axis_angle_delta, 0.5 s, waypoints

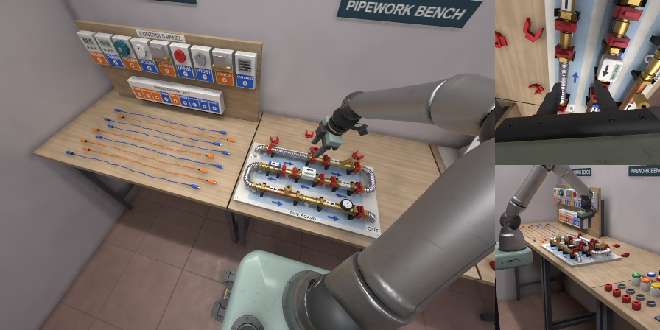R 538 46 162, 7 23 -97, -97 -21 -12, 52. Base. Camera 2 171 707, 57 16 -81, 27 -96 0

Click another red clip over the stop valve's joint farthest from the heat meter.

position: 9.7 -14.6 -2.8; rotation: -0.85 -0.32 0.42 36.2
base: 0.0 0.0 0.0
